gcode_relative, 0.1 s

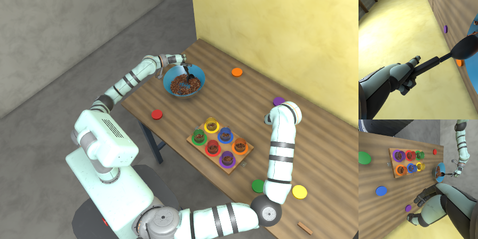R 617 -215 328, 61 -20 -77, -23 88 -41, 26, tips 13 20 104, 17 59 105, 4 59 105. L 663 400 212, 85 24 -47, -44 81 -39, 0, tips 55 -80 66, 19 -34 51, 4 -35 46. Base. Camera 58 -500 1292, 26 49 -83, 76 -63 -13

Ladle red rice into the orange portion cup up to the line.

T1 G91 G1 X-0.1 Y0.3 Z0.1 A0.0 B0.0 C0.0 S26.0
T2 G91 G1 X-2.9 Y-6.8 Z-1.0 A-4.5 B-0.2 C-2.9 S0.0
